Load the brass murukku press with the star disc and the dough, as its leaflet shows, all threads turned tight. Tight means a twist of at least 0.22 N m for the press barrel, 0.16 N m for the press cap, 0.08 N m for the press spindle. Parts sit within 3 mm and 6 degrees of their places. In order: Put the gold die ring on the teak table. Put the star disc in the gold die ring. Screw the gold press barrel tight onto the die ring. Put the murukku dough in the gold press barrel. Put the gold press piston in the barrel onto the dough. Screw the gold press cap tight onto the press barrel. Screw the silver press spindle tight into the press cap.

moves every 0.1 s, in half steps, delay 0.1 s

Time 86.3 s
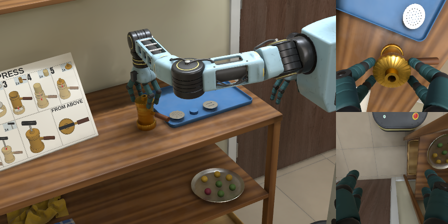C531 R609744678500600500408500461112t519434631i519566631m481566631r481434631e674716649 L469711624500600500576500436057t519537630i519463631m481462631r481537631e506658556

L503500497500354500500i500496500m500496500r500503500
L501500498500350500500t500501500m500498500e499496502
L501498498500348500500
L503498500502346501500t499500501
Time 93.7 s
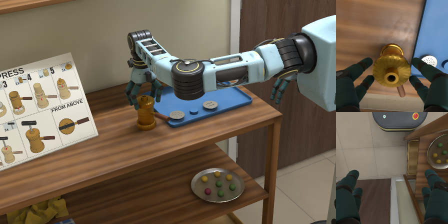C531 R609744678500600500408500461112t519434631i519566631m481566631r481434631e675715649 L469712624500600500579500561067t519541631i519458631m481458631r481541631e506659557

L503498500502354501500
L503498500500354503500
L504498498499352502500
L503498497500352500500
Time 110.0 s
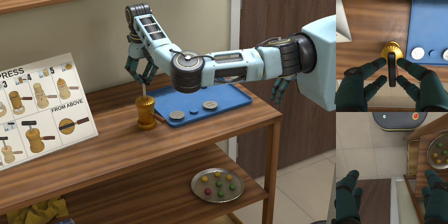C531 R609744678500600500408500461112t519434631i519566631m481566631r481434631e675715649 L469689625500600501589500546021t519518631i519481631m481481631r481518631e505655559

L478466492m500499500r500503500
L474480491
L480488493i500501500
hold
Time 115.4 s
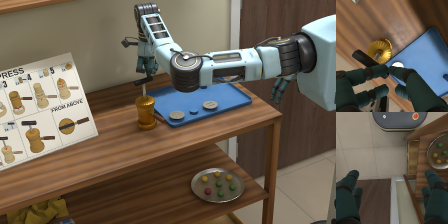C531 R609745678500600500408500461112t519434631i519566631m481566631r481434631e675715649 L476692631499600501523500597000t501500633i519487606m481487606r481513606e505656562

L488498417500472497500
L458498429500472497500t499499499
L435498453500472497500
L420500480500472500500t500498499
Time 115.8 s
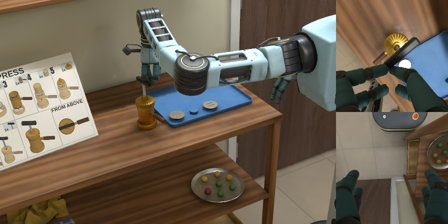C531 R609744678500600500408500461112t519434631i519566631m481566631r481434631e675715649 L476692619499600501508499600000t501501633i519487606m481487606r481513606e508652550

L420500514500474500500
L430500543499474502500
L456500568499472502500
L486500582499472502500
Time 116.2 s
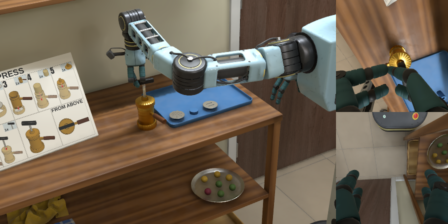C531 R609744678500600500408500461112t519434631i519566631m481566631r481434631e675715649 L464692618501600501493499600000t501499632i519487606m481487606r481513606e506655557

L520500582500472503500
L549498572500472503500
L571498549500472503500t499501501
L585498519502472501500
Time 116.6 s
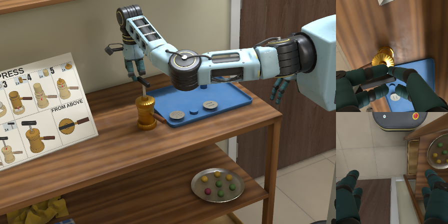C531 R609745678500600500408500461112t519434631i519566631m481566631r481434631e675715649 L464693631500600500477500597000t501499632i519487606m481487606r481513606e505658569

L584500484502474501500t500501500
L574500455501474498500t500502500
L551500430500474497500
L524500416500472497500t500500499
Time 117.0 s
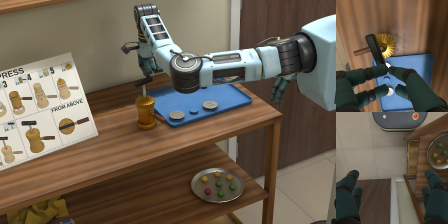C531 R609745678500600500408500461112t519434631i519566631m481566631r481434631e675715649 L476693631498600501463499593000t501500633i519487606m481487606r481513606e505657562

L490500416500472497500t500498499
L461500425500472497500
L435500450500472497500
L419500479500472500500t499498500
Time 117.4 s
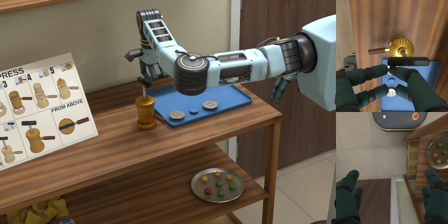C531 R609744678500600500408500461112t519434631i519566631m481566631r481434631e675715649 L476693619499600501449499586000t501500632i519487606m481487606r481513606e508652550

L419500513500472500500
L430500543499472502500
L455500567499472502500t500501500e482532600
L485500581499472502500e489522595
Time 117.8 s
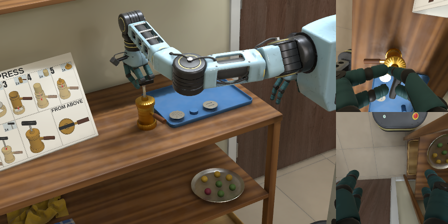C531 R609744678500600500408500461112t519434631i519566631m481566631r481434631e675715649 L463693619500600501436500577000t501498632i519487606m481487606r481513606e506655557

L517498582500474503500
L546496573500474503500t500502500
L570498551500472503500
L584500521500472503500
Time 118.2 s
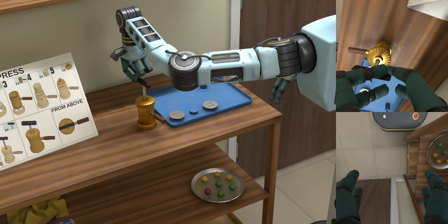C531 R609745678500600500408500461112t519434631i519566631m481566631r481434631e675715649 L463694631500600500425500567000t501499632i519487606m481487606r481513606e505658569

L584500487502472501500
L576500456501472498500
L552500431501472498500
L526500415500472497500t499499500
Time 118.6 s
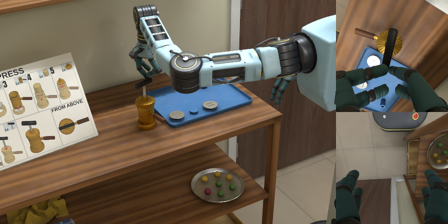C531 R609744678500600500408500461112t519434631i519566631m481566631r481434631e675715649 L475694632498600501416498554000t501501632i519487606m481487606r481513606e505657563

L492500423500474497500
L459500440500474497500t499498500
L451498465500478497500
L467496483
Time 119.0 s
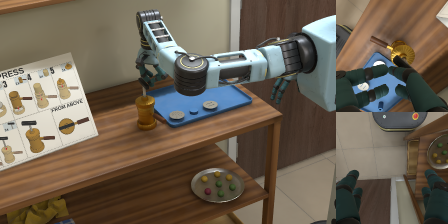C531 R609744678500600500408500461112t519434631i519566631m481566631r481434631e675715649 L476694620499600501409499541000t501500632i519487606m481487606r481513606e507653551

L490482494t500501500
L500462497t500501500
L500456513
L490466536
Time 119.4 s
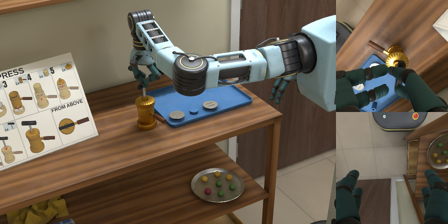C531 R609744678500600500408500461112t519434631i519566631m481566631r481434631e675715649 L472692618500600501406500535000t501499632i519487606m481487606r481513606e507653552

L487482544
L490492534
L497496516
hold
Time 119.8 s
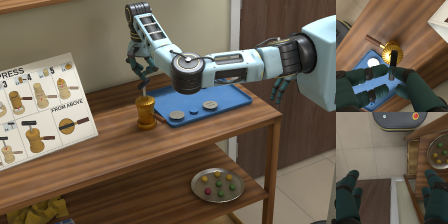C531 R609745678500600500408500461112t519434631i519566631m481566631r481434631e675715649 L470688624500600501406500535000t501499632i519487606m481487606r481513606e505656560

hold
hold
hold
Lt501505502i500498504m500498504r500502504
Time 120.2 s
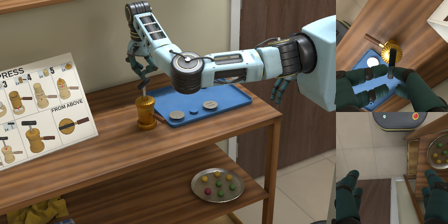C531 R609744678500600500408500461112t519434631i519566631m481566631r481434631e675715649 L470688624500600501406500535000t501499632i519487606m481487606r481513606e505656560

Lt505522506i500487517m500486517r500513517
Lt510543505i500467525m500466525r500534525
Lt513554498i500454521m500454521r500546521
Lt511542495i500459511m500459511r500541511
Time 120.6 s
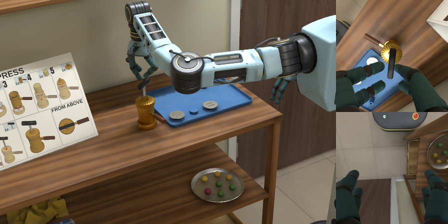C531 R609744678500600500408500461112t519434631i519566631m481566631r481434631e675715649 L469688624500600501406500535027t505519638i519476620m481476620r481524620e505656560

Lt507528493
Lt505514495i500488499m500488499r500512499
Lr500505499
Lt502501499i500499500m500499500r500501500
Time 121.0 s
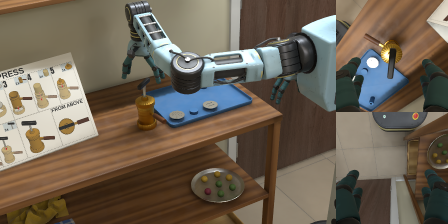C531 R609744678500600500408500461112t519434631i519566631m481566631r481434631e675715649 L469688624500600501406500535112t517564632i519436631m481436631r481564632e505656560

L504504498500502500500t501488500i500512500m500512500r500488500
L504512498500506500500i500512500m500512500r500488500
L503520497500510500500t500488500i500511500m500511500r500489500
L503522497500512500500t500489499i500510499m500510499r500490499
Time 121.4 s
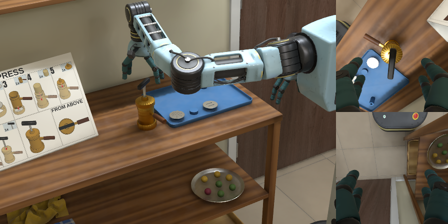C531 R609744678500600500408500461112t519434631i519566631m481566631r481434631e675715649 L470689624500600501407500536097t519556631i519443632m481443632r481557632e505656560

L503524497500512500500t500489500i500511500m500510500r500490500
L503522497500512500500t500488500i500511500m500511500r500489500
L503518497502510501500t500487500i500512500m500511500r500489500
Lt500488500i500511500m500511500r500489500
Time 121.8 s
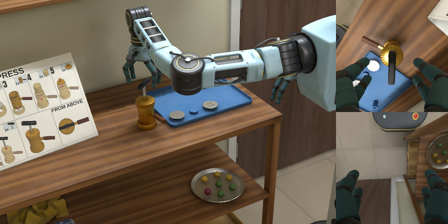C531 R609744678500600500408500461112t519434631i519566631m481566631r481434631e675715649 L470693624500600500409500542073t519543631i519455631m481454631r481546631e506656559

Lt500488500i500511500m500511500r500489500
Lt500491500m500507500r500493500
Lt500495500m500505500r500495500
L503498500t500495500i500505500m500505500r500495500
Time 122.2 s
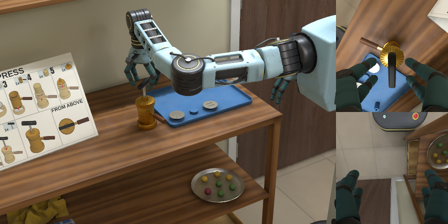C531 R609744678500600500408500461112t519434631i519566631m481566631r481434631e675715649 L470694624500600501411499545046t519529631i519466631m481466632r481534632e506656558

Lt500495500i500505500m500505500r500495500
Lt500495500i500506500m500506500r500494500
Lt500495500i500506500m500506500r500494500
Lt500495500i500506500m500506500r500494500
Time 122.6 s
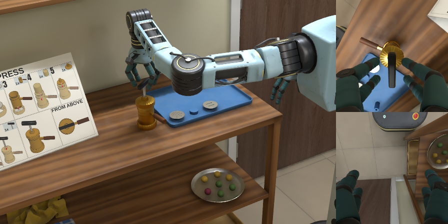C531 R609744678500600500408500461112t519434631i519566631m481566631r481434631e675715649 L470694624500600501411499545036t519523631i519471632m481471632r481529632e506656558

Lt500495500i500506500m500506500r500494500
Lt500495500i500506500m500506500r500494500
Lt500495500i500506500m500506500r500494500
Lt500495500i500506500m500506500r500494500
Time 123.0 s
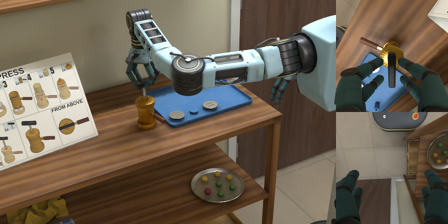C531 R609744678500600500408500461112t519434631i519566631m481566631r481434631e675715649 L470694624500600501411499545023t519517631i519478632m481477632r481523632e506656558

Lt500495500i500506500m500506500r500494500
Lt500495500i500506500m500506500r500494500
Lt500500499i500506500m500506500r500494500
Lt500501500i500501500m500506500r500494500
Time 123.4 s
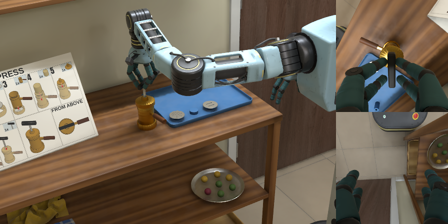C531 R609744678500600500408500461112t519434631i519566631m481566631r481434631e675715649 L469694624500600501411499545012t519513632i519485632m481484632r481516632e506656558

Li500501499m500506499r500498499
Lt500491497i500511495m500510495r500489495
Lt500481492i500526487m500523487r500475487
Lt500474486i500536477m500535477r500464476
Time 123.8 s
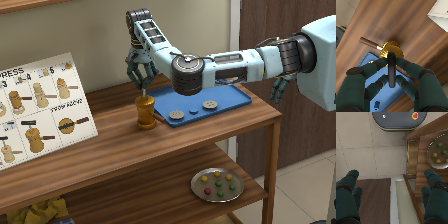C531 R609744678500600500408500461112t519434631i519566631m481566631r481434631e675715649 L470694624500600501411499545010t519512631i519487631m481488631r481513631e506656558

Lt500474485i500537475m500536475r500463475
Lt500475485
hold
Lt500476486
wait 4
L504496498
hold
hold
L504500498499512502500
L504502498499528502500
L504504498499562502500
